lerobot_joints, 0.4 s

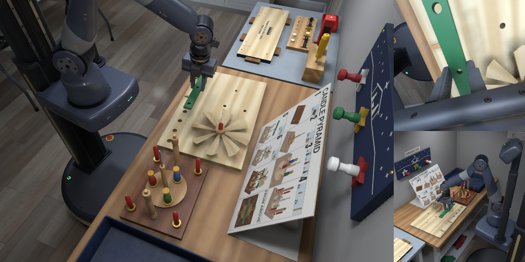R joints -28 32 93 2 57 106, 424 198 116, -6 0 -100, 98 19 -6, 27. Torso joints 480. Base. Camera 811 -456 774, -33 55 -77, 86 51 0
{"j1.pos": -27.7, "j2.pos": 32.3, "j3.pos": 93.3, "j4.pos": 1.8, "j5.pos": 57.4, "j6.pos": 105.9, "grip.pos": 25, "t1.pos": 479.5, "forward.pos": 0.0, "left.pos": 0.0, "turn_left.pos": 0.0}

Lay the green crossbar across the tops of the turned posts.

{"j1.pos": -16.5, "j2.pos": 25.8, "j3.pos": 91.8, "j4.pos": 0.8, "j5.pos": 65.7, "j6.pos": 95.4, "grip.pos": 16, "t1.pos": 479.5, "forward.pos": 0.0, "left.pos": 0.1, "turn_left.pos": 0.0}
